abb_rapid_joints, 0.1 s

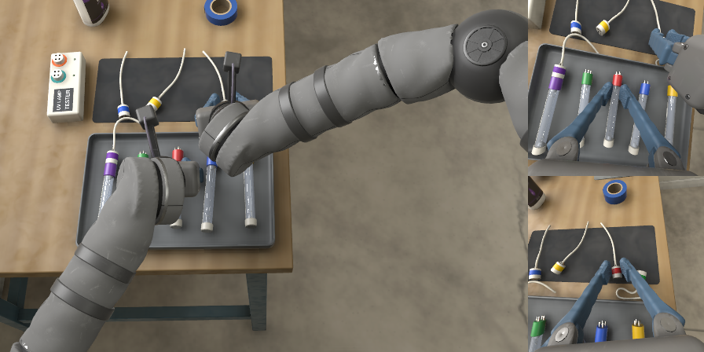R joints 90 -5 -125 73 75 -77 -46, 674 36 21, 66 -17 -73, -24 -97 0, 17. L joints 44 40 -55 108 -164 88 7, 589 158 22, 47 -20 -86, -38 -93 0, 13. Camera 168 188 903, 36 -16 -92, -41 -91 0
T_ROB_R: MoveAbsJ [90.3,-4.6,-124.7,73.0,75.3,-77.3,-45.6], vmax, fine, tool0;
T_ROB_R: g_MoveTo 17.2;
T_ROB_L: MoveAbsJ [43.7,40.4,-55.5,108.1,-163.8,87.9,7.0], vmax, fine, tool0;
T_ROB_L: g_MoveTo 13.2;

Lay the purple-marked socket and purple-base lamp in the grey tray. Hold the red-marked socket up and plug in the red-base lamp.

T_ROB_R: MoveAbsJ [91.6,-2.5,-123.6,75.9,73.7,-75.5,-43.6], vmax, fine, tool0;
T_ROB_R: g_MoveTo 0.1;
T_ROB_L: MoveAbsJ [44.7,41.6,-54.6,108.2,-159.0,86.9,7.5], vmax, fine, tool0;
T_ROB_L: g_MoveTo 0.3;
